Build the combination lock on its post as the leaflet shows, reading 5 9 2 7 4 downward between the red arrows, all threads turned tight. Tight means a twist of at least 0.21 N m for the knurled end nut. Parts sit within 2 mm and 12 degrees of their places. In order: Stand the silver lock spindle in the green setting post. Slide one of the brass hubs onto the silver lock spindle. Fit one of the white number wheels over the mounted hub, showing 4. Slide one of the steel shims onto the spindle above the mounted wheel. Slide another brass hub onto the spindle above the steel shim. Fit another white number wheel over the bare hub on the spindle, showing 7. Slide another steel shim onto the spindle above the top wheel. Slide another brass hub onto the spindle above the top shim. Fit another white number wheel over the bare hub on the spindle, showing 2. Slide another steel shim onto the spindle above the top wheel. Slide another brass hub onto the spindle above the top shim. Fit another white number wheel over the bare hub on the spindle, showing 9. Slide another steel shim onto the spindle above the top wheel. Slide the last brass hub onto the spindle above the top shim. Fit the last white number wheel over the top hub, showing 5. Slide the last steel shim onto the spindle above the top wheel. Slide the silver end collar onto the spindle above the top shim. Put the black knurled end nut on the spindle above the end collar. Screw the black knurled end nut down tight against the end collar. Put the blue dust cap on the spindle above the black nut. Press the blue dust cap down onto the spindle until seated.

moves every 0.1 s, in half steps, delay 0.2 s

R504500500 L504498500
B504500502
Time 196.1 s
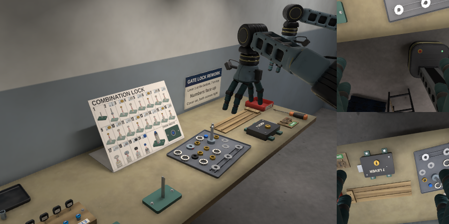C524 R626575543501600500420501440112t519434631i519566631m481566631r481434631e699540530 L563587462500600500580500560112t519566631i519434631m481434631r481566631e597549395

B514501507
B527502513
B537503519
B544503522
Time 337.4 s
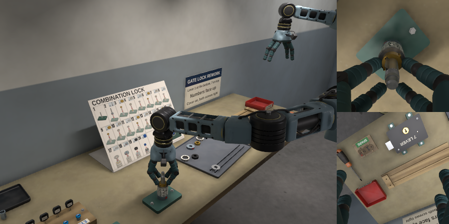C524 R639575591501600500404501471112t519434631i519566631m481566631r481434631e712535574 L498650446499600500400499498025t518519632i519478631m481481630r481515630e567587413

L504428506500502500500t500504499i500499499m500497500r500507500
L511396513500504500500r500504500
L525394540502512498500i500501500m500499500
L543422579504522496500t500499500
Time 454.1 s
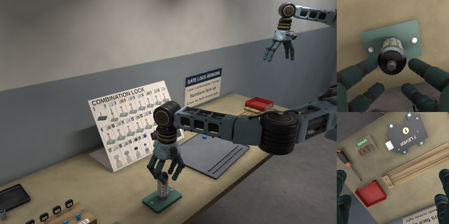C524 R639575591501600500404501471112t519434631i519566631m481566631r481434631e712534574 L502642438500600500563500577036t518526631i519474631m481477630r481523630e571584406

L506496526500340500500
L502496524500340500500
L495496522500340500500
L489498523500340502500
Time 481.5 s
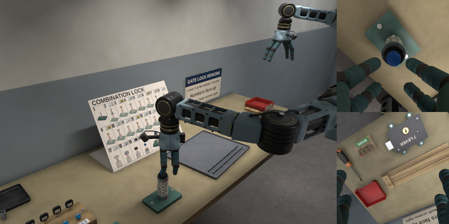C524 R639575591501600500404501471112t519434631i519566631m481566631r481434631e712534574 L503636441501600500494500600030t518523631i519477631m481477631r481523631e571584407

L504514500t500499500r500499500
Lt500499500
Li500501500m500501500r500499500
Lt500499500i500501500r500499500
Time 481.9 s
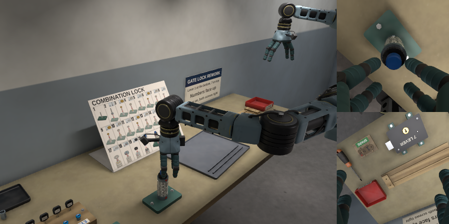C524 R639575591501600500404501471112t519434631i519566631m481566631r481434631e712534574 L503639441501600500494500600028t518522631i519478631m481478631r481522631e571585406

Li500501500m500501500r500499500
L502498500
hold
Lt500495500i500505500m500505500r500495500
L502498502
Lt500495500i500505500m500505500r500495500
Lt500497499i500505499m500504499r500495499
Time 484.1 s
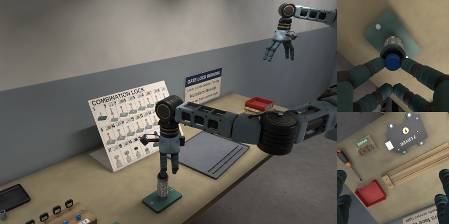C524 R639575591501600500404501471112t519434631i519566631m481566631r481434631e713534574 L503638442501600500494500600019t518517631i519482631m481492628r481508628e571585407

L504454500t500509500i500490500m500484503r500516503
L502422500i500494500m500486502r500514502
L504398500r500508501
L504392500
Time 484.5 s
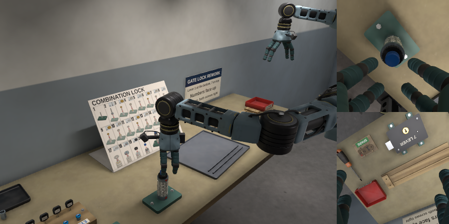C524 R639575591501600500404501471112t519434631i519566631m481566631r481434631e712534574 L503633442500600500494500600039t518527631i519472631m481477630r481523630e571584407

L504400500m500497500
L504420500
L504442500r500501500
L502464500
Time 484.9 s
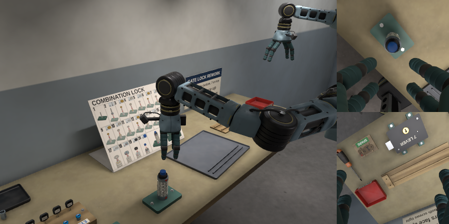C524 R639575591501600500404501471112t519434631i519566631m481566631r481434631e712534574 L503617442500600500494500600039t518528631i519472631m481472631r481527631e569583409

L502482500500502500500
hold
hold
hold
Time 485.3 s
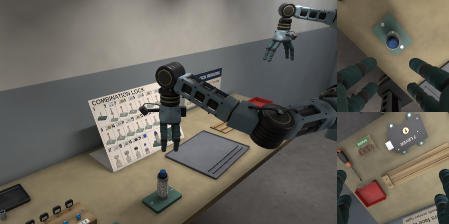C524 R639575591501600500404501471112t519434631i519566631m481566631r481434631e712534574 L503613442501600500494500600039t518528631i519472631m481472631r481527631e568582411

L504498500
hold
hold
hold
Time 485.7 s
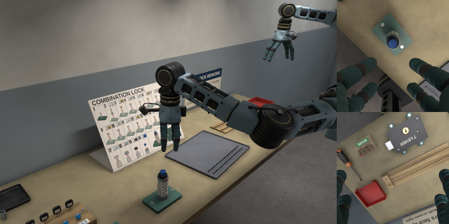C524 R639575591501600500404501471112t519434631i519566631m481566631r481434631e712534574 L503613442501600500495500600039t518528631i519472631m481472631r481527631e568582411

hold
hold
hold
hold
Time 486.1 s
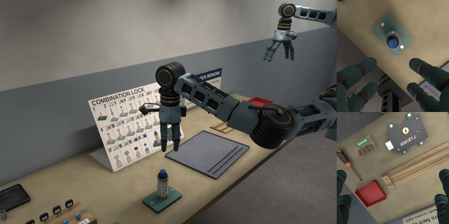C524 R639575591501600500404501471112t519434631i519566631m481566631r481434631e712534574 L503613442501600500494500600039t518528631i519472631m481472631r481527631e568582411

done
